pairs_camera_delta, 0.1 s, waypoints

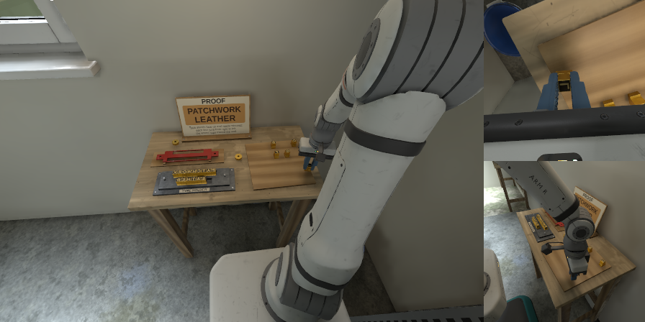R 251 19 726, 0 64 76, -98 -13 11, 15. Camera 1419, 0 -65 -76

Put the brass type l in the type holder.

position x=-10 y=-13 z=-15 rotation rx=+0.0 ry=-0.2 rz=-0.7 grip=-15
